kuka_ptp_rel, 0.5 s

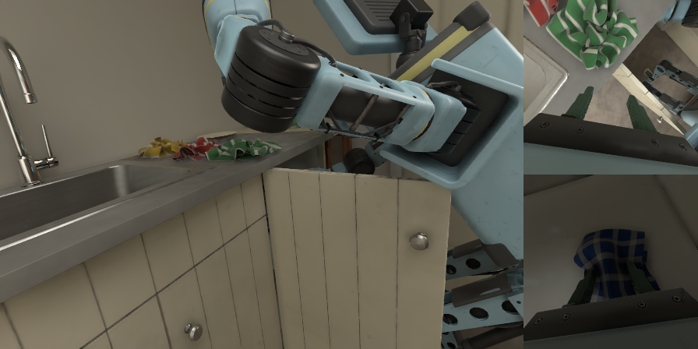R joints 83 -9 -36 32 -8 -42 43, 750 -62 544, 68 -1 -73, -1 -100 1, 56. L joints 154 63 -81 108 -62 103 172, 447 287 1036, 12 -23 -97, -88 -47 0, 61. Torso joints 256. Base. Camera 57 819 1064, 57 -78 -26, -82 -56 -12

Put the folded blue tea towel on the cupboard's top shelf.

R: PTP_REL {A1 -0.31, A2 0.23, A3 -0.07, A4 0.61, A5 0.17, A6 0.07, A7 -0.48}
R: GRIP(71.9)
